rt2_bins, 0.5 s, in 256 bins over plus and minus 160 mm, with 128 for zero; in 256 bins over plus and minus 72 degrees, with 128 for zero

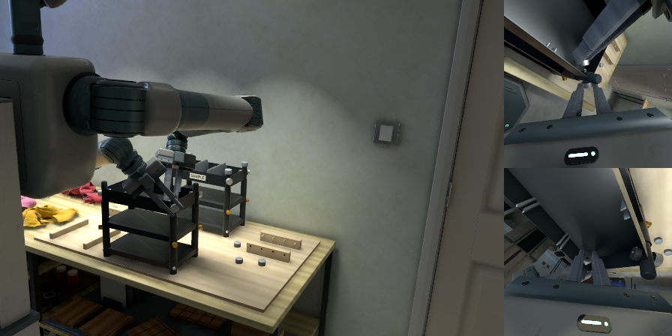R 479 -75 1026, -50 -23 -84, 72 -64 -26, 19. L 428 -128 1027, 48 -43 -76, 57 -50 65, 23. Base. Camera -626 -879 1511, 87 41 -26, 44 -90 5

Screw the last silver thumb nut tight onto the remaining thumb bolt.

0 121 121 128 128 128 128 255 128 128 128 128 128 128 255 128 128 128
